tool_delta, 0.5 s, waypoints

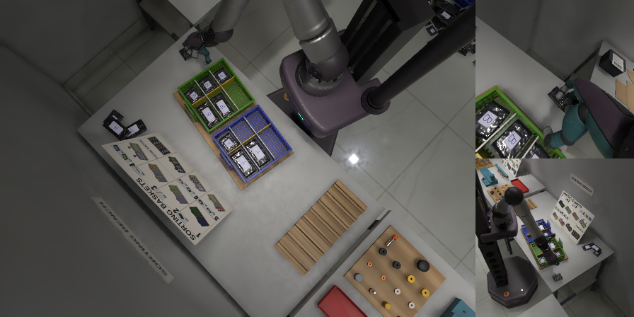R -152 1110 573, -1 98 -19, -79 11 61, 41, tips 15 9 116, 15 85 117, 7 44 74, -10 41 66, -21 39 59. Base. Camera 1972, 0 99 16, 100 0 0

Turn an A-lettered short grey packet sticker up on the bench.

R445587522485484539499t500500500i500500501m500499499r500500500l500500499 B500500500
